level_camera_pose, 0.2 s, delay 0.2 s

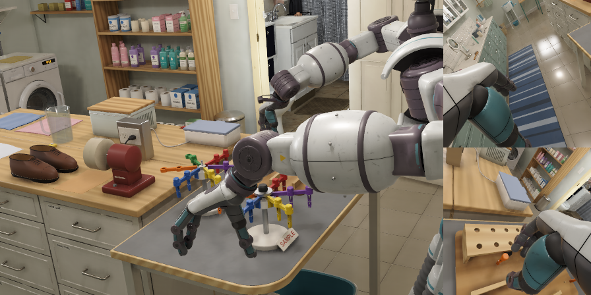R 118 754 2124, -1 100 2, -32 -2 95, 40, tips 21 28 153, 34 88 155, 9 88 154. L -68 616 1065, 0 100 0, 94 0 -33, 119, tips 21 14 152, 30 -130 154, 6 -130 154. Base. Camera 952, -3 35 94, 100 9 0
R529688781499600502468498595040t500500500i500500500m500500500 L483654516500600500594500467119t500500500i500500500m500500500 B500500500

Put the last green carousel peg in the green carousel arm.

R546695808500600502455498590040
